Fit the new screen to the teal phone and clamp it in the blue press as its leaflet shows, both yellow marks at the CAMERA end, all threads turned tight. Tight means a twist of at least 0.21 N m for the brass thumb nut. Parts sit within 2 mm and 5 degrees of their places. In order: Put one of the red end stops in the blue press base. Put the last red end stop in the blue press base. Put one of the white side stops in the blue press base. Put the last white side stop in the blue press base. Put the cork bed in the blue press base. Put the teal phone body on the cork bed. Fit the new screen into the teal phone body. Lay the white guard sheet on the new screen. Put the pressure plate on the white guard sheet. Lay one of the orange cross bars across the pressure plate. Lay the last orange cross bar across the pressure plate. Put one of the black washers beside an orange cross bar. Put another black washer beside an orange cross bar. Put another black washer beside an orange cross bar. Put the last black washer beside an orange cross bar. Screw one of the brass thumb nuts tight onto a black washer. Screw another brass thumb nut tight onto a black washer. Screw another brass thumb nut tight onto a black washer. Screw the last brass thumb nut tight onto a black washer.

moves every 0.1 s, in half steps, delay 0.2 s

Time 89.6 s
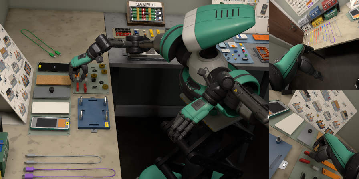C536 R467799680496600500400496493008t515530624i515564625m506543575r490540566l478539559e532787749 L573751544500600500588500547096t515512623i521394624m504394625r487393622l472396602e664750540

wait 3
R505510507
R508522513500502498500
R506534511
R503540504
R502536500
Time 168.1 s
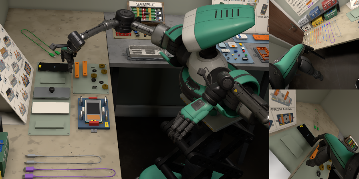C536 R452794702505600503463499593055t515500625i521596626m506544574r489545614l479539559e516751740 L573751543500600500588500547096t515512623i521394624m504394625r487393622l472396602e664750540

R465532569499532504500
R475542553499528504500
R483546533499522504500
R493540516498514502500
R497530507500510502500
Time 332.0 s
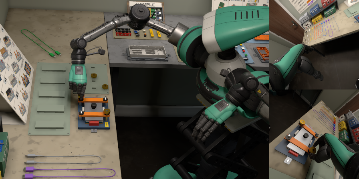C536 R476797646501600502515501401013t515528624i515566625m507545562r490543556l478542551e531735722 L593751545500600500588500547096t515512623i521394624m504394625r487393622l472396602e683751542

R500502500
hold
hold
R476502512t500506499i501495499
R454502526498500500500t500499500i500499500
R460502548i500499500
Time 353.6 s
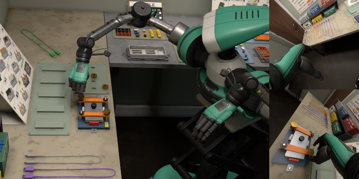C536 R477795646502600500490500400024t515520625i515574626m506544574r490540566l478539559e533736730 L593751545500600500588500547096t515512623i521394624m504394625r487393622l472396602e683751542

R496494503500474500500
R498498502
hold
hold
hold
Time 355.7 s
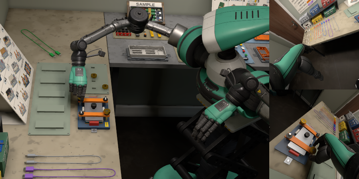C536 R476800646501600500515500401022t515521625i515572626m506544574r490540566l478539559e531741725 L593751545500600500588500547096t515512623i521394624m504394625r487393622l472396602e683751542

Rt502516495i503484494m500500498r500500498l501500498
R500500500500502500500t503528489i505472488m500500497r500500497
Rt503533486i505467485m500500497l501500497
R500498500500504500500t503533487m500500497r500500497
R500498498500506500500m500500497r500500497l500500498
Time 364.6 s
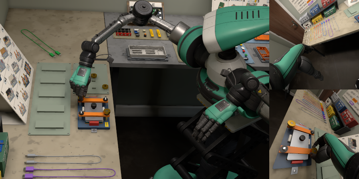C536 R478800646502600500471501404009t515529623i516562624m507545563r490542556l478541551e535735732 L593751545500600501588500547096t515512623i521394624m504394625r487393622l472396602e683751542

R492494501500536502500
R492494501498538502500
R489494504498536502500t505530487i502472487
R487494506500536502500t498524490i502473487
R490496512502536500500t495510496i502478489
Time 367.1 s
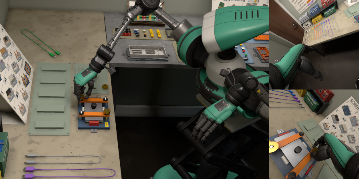C536 R479800644502600499413502450007t514533625i515566627m506544575r490541566l478539560e540718725 L593751545500600500588500547096t515512623i521394624m504394625r487393622l472396602e683751542

Rt500491500i497508499
Rt500490500i497511498
Ri500505499m500499500
Ri501500500
hold
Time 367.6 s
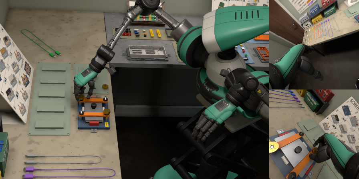C536 R479800644502600499413502450020t515524625i514574625m506544575r490541566l478539560e540718725 L593751545500600500588500547096t515512623i521394624m504394625r487393622l472396602e683751542

hold
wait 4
R500500502500502500500
hold
hold
R500498500
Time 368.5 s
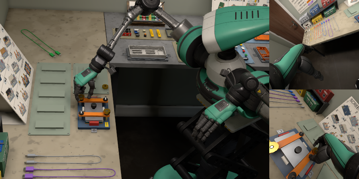C536 R479800644502600499413502451020t514522625i515573625m506543574r490541566l478539560e540718725 L593751545500600500588500547096t515512623i521394624m504394625r487393622l472396602e683751542

R500498500500498500500t501498500i500501500
R498496502500488502500t501497500i500502500
R495492505500474502500e493530530
R495490505500466500500t500498500e492536534
R496492503500462500500
R498490500500462500500
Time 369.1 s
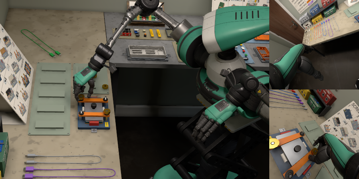C536 R478799644502600499419501441024t515520625i515574625m506543574r490541566l478539560e539720727 L593752545500600501588500547096t515512623i521394624m504394625r487393622l472396602e683751542

R500492500500464500500
R500492500500464500500
R500494500500462502500
R498492502500462502500
R498492502500462500500
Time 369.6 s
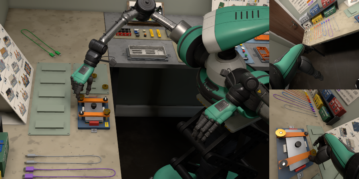C536 R478797644502600500443501418025t515519625i515575625m506543574r490541566l478539560e537729733 L593751545500600501588500547096t515512623i521394624m504394625r487393622l472396602e683751542

R498494502500464500500
R498494502500464500500
R495494505500462500500
R495496505500462500500
R495498505500462500500
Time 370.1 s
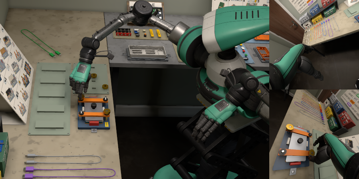C536 R477795645502600500474500404025t515519625i515575625m506543574r490541566l478539560e535735733 L593751545500600500588500547096t515512623i521394624m504394625r487393622l472396602e683751542

R493498505500464500500
R493498507500464500500
R493498507500464500500
R495498505500474500500
hold
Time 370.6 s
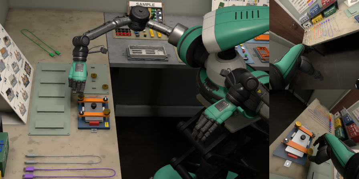C536 R476794646502600499504499400025t515519625i515575625m506543574r490541566l478539560e532740728 L593751545500600500588500547096t515512623i521394624m504394625r487393622l472396602e683751542

hold
R500500502
hold
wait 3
R504512499502500502500t500502500i500499500
R506524497t500507499i500494499m500500499r500500499l501500499
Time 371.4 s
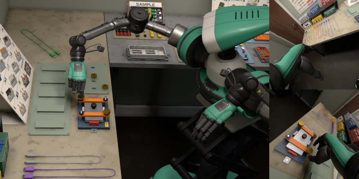C536 R475794647502600499515499401025t515519625i515575625m506543574r490541566l478539560e531741725 L593751545500600500588500547096t515512623i521394624m504394625r487393622l472396602e683751542

R506528497t500502500i500498500m500501500r500500501l501500500
R502522500t500504500i500496500m500500499r500499500
R500514500500498500500t500498500i500501500m500500501r500500501
hold
hold
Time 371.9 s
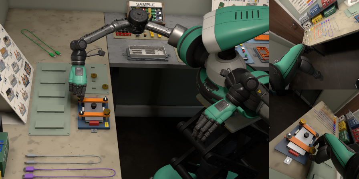C536 R476799646501600500515500401018t515524624i515571625m506543574r490540566l479539559e531742725 L593751545500600500588500547096t515512623i521394624m504394625r487393622l472396602e683751542

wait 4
Rt500505500i500496500
R502498500t500511500i500491500
R502498500500502500500t500511500i500490500
Rt500502500i500499500m500500499
Rt502514495i502488496m500500497r500500498l500501498
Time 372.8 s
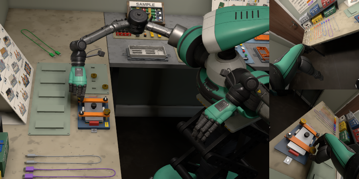C536 R476800646501600500516500401015t515525624i516569625m506543575r490540566l479539560e530743725 L593751545500600500588500547096t515512623i521394624m504394625r487393622l472396602e683751542

Rt503523492i503479492r500500497l500500497
R500498500500504500500t502515495i502488496m500500497r500500497
R502498500500508500500t502516496i501487496m500500497r500500497l501500497
R502498500500514500500t503520494i502483495m500500497r500500497
R500498500498520500500t503518495i501484495m500500497r500500497l501501498
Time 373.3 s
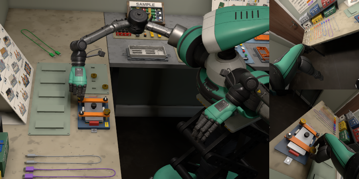C536 R476800646501600500514500401012t514528624i516565625m506543572r490540564l479539557e531742725 L593751545500600500588500547096t515512623i521394624m504394625r487393622l472396602e683751542

R500498500498528500500t504520494i502483495m500500497r500500497l500500498
R500498500500532502500t506523492i503480493m500500497l500500498
R500498500500534502500t507527491i503477492m500500497r500501497l500500498
R500496500498534500500t510530489i504473489m500500497l500501498
R498496500498526500500t511533487i504471488r500501498
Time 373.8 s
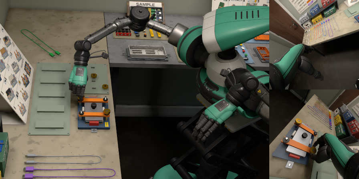C536 R476800646501600500495500400012t511528624i516565625m506544567r490540559l479540554e532740730 L593751545500600500588500547096t515512623i521394624m504394625r487393622l472396602e683751542

R496498501500518500500t513535486i505470487m500501498r500501498l500501499
R496498501500514500500l500501499
R494496501500514502500t511535485m500501499r499501499
R492496503500512502500
R492496503500512502500
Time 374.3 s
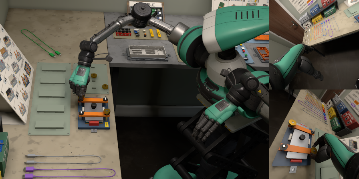C536 R477800646502600500476501403010t514528624i516564625m506544563r490542557l478541551e534738733 L593751545500600501588500547096t515512623i521394624m504394625r487393622l472396602e683751542

R492496503498514500500
R490496504498514500500
R498500500500498500500
hold
hold
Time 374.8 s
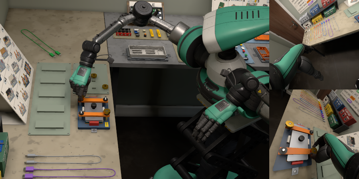C536 R477800646502600500466500406010t514529624i515564624m506545563r490542556l478541551e535736734 L593751545500600501588500547096t515512623i521394624m504394625r487393622l472396602e683751542

hold
hold
R500500500500500500500
hold
hold
hold
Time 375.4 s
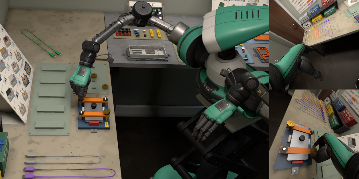C536 R478800646502600500469501405009t514530624i515563624m506545563r490542556l478541551e535737734 L593751545500600500588500547096t515512623i521394624m504394625r487393622l472396602e683751542

R500500500
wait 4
Rt504517495i502485495
Rt501500500i500499500
Rt500499500i500501500
Rt500499500i500501500
R500500500t501499500i500502500
Rt501499500i500503500
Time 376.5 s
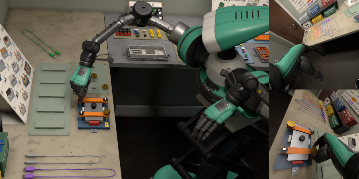C536 R478800646502600500469501405012t513527624i515565625m506545563r490542556l478541551e535737734 L593751545500600500588500547096t515512623i521394624m504394625r487393622l472396602e683751542

Rt502494500i500507500m500499504r500500503l500500502
Ri500507500m500498507r500499504l500499503
Rt501497500i500503500m500498508r500498507l501498506
Rm500500506
Rm500501504r500500504l500500503
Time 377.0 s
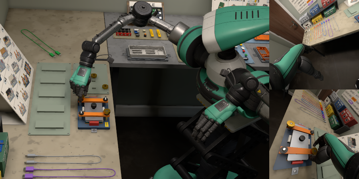C536 R478800646502600500469501405020t515522624i515571625m506543566r490542558l478541553e535737734 L593751545500600500588500547096t515512623i521394624m504394625r487393622l472396602e683751542

Rm500501503r500500502l500500502
Rr500500502l500500502
hold
Rr500500501
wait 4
R500492500500488502500t500498500i500503500
R498484500500474502500
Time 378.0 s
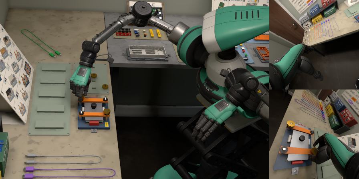C536 R478800646502600500469501405021t515522624i515572625m506543574r490540566l478539559e535737734 L593751545500600500588500547096t515512623i521394624m504394625r487393622l472396602e683751542

R496482501500468500500
R498484500500466500500
R498484498500466500500
R498484500500466500500
R494486501500468500500
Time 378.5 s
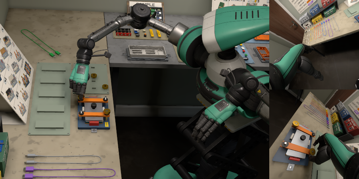C536 R477797646501600500489500401024t515520624i515575625m506544574r490540566l478539559e533739731 L593751545500600500588500547096t515512623i521394624m504394625r487393622l472396602e683751542

R492488501500472500500
R494494501502482500500
hold
R500500502
hold
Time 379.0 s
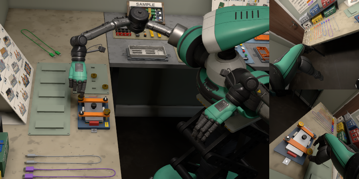C536 R476794646501600500515500401024t515520624i515575625m506544574r490540566l478539559e531740725 L593751545500600500588500547096t515512623i521394624m504394625r487393622l472396602e683751542

hold
hold
hold
R500498500
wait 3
R500514502t500501500
R502528502498500498500t500506500i500495500m500500499
R503532504t500501500i500499500m500500501
R500522502t500504500i500497500m500500501
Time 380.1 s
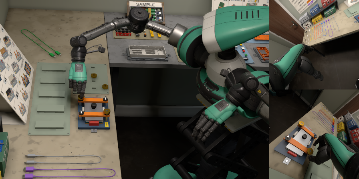C536 R476795646501600500515500401024t515520624i515575625m506544574r490540566l478539559e531741725 L593751545500600500588500547096t515512623i521394624m504394625r487393622l472396602e683751542

R500512500t500498500i500500501m500500501
hold
hold
hold
hold
hold
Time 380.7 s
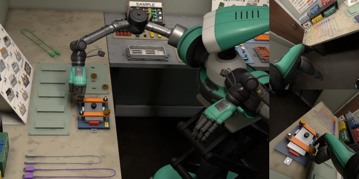C536 R476800646502600499515499401021t515521624i515572626m506543574r490540566l478539559e530743725 L593751545500600500588500547096t515512623i521394624m504394625r487393622l472396602e683751542

hold
R498498502t500505500i499493499
Rt500511500i500488499
R498500502t500508501i500491500
Rt501506498i502493498m500500499l501500500
Rt502518494i503481493m500500497r500500497l501500498
Rt503530487i505469486
Rt504530488i505469486m500500497r500500497l501500497
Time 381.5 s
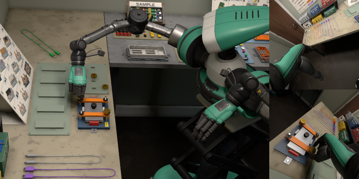C536 R476799646501600499515499401013t515527625i515567626m506543574r490540566l478539559e530743725 L593751545500600500588500547096t515512623i521394624m504394625r487393622l472396602e683751542

R500498500500502500500t504532487i505467485m500500497r500500497
R500498500500504500500m500500497l501500498
R500498500500508500500m500500497r500500497l500500498
R500500500500514500500t505532487m500500497l500500498
R500500500500520500500m500500497r500501497l500500498
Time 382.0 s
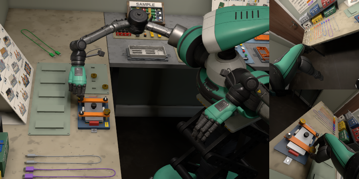C536 R476800646502600499514499401011t514529624i516565625m506544570r490540562l479540556e530743726 L593751545500600500588500547096t515512623i521394624m504394625r487393622l472396602e683751542

R500498502500528500500
R500498502500532500500t508532486m500500497r500501498l500501498
R498498500500532500500
R498498500498530502500
R498498500498520502500t513533487m500501499r500501499l500501499
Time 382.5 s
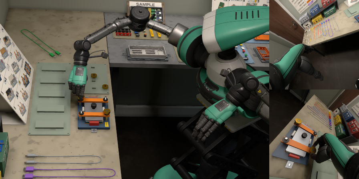C536 R476800646502600499495500400011t510529623i517565625m507544565r490541558l479540553e532741730 L593751545500600501588500547096t515512623i521394624m504394625r487393622l472396602e683751542

hold
hold
Rt512532486i505469486r500501499
hold
R506498499500510498500
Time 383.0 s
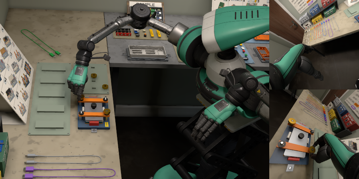C536 R475800647501600499481499402010t512529624i516564625m507545563r490542556l478541551e534739732 L593751545500600501588500547096t515512623i521394624m504394625r487393622l472396602e683751542

R508498499500522498500
R508498499500528500500
R510498498500528500500
R510498498500526500500t514531487i506470487
R508498497500522498500
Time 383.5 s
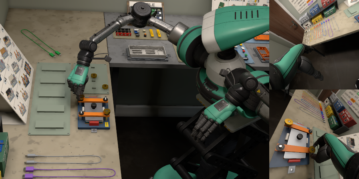C536 R475800647501600499469499405010t511530623i515564625m507545563r490543556l478541551e535737734 L593751545500600500588500547096t515512623i521394624m504394625r487393622l472396602e683751542

R508496497
Rt518531487i506471488
R509498496502502500500
Rt518530487i505472488
hold
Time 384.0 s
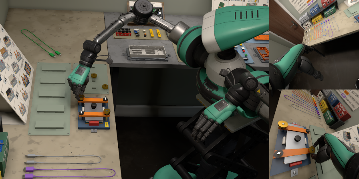C536 R475800647501600498455499410009t509530623i515564625m507545563r490543556l478541551e536734734 L593752545500600500588500547096t515512623i521394624m504394625r487393622l472396602e683751542

R502498500500500500500t519529488i505473489
Ri503472488
hold
Ri505475490
R515496491
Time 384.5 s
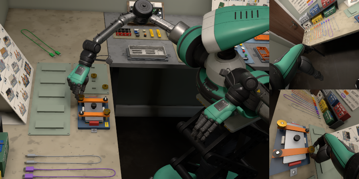C536 R474800648500600499455499411008t513531623i515563625m507545563r490543556l478541551e536734734 L593751545500600500588500547096t515512623i521394624m504394625r487393622l472396602e683751542

hold
Rt511526489
Rt506515495i502486495
Rt501502500i500499500
Rt500499500i500501500
Ri500501500
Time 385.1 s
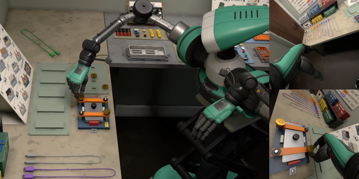C536 R473800648500600499455499411006t516532623i515562624m507545563r490543556l478541551e536734734 L592751546500600500588500547096t515512623i521394624m504394625r487393622l472396602e683751542

Rt503500499i500500499
Rt504500499i501500499
Rt503495500i501505500m500499503r500498502l500499502
Rt502494500i501507500m500499507r500498506l501498505
Rt501494501i500506501m500498507r500500505l500499504
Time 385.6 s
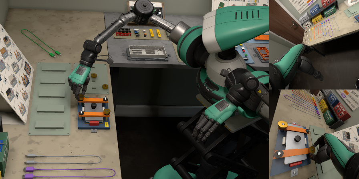C536 R475799647501600499455499411014t515526624i515567625m507545563r490543556l478541551e536734734 L593751545500600500588500547096t515512623i521394624m504394625r487393622l472396602e683751542

Rt499498501i499502501m500500506r500500503
Rm500500505r500500502l500500502
hold
Rr500500502
Rr500500502l500500502
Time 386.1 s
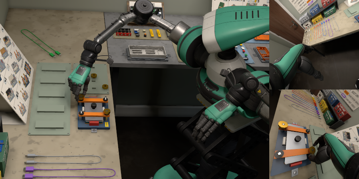C536 R475799647501600499455499411023t516520625i515573626m507543572r490541562l478540556e536734734 L593751545500600500588500547096t515512623i521394624m504394625r487393622l472396602e683751542

hold
R503490504t499499500r500500502
R506468509502502498500l501500501
R511454530500506498500r500499502l501499501
R516460566500508500500
R521478598500512500500
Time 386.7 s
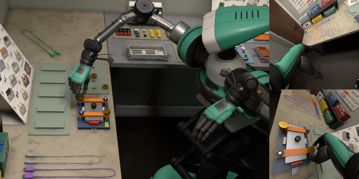C536 R476797648501600499455500411023t515520625i515573626m507543574r490541565l478540559e537733735 L593752545500600501588500547096t515512623i521394624m504394625r487393622l472396602e683751542

R522492612502514500500
R522500612502514498500
R521502610502514498500
R523502610502516498500
R524504612502516498500
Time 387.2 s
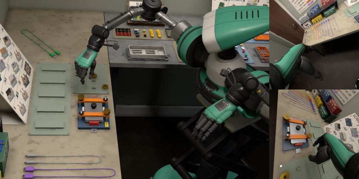C536 R480791671500600499445500416023t515520625i515573626m507543574r490540566l479539559e548739755 L593751545500600501588500547096t515512623i521394624m504394625r487393622l472396602e683751542

R521512608504516499500
R517524598504514499500
R514536581504510497500
R512546557502508498500e536550510
R508548535502506500500
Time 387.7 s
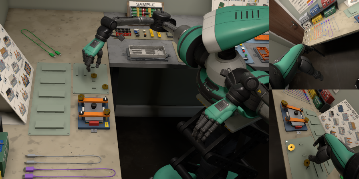C536 R484793699500600500434500425023t515520625i515573626m507543574r490540566l479539559e563764769 L593751545500600501588500547096t515512623i521394624m504394625r487393622l472396602e683751542

R505540517502504500500
R501528508502502500500
hold
hold
hold
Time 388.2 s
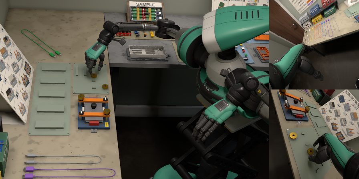C536 R486804708501600501430501428023t515520625i515573626m507543574r490540566l479539559e570772770 L593751545500600500588500547096t515512623i521394624m504394625r487393622l472396602e683751542

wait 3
R496512501
R494526501
R494530503
R498524500
R502514500
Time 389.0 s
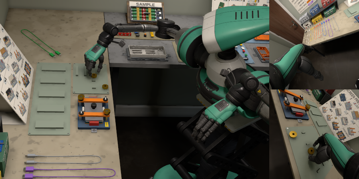C536 R485807708501600501430502428023t515520625i515573626m507543574r490540566l479539559e570772770 L593751545500600500588500547096t515512623i521394624m504394625r487393622l472396602e683751542

hold
R500500500
hold
Rt500504500i500495500
Rt500506500i500493500
Rt500506500i500492500
